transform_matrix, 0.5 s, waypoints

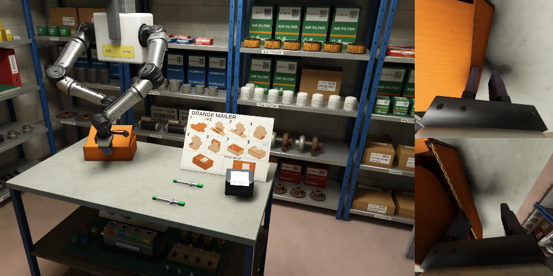R 336 81 80, 0 0 -100, -94 -33 0, 62. L 526 173 75, -32 -11 -94, 89 31 -34, 24. Base. Camera 1759 1065 759, -88 -27 -39, -30 95 2
right matrix: 0.331 -0.944 0.001 0.336 -0.944 -0.331 0.002 0.081 -0.001 -0.001 -1.000 0.080; gripper: 0.062
left matrix: -0.327 0.890 -0.319 0.526 0.945 0.308 -0.110 0.173 0.000 -0.337 -0.941 0.075; gripper: 0.024
base: 0.000 0.000 0.000

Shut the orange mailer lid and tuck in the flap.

right matrix: 0.331 -0.944 -0.003 0.336 -0.944 -0.331 0.000 0.081 -0.001 0.003 -1.000 0.076
left matrix: -0.325 0.889 -0.323 0.528 0.946 0.305 -0.112 0.173 -0.001 -0.342 -0.940 0.076
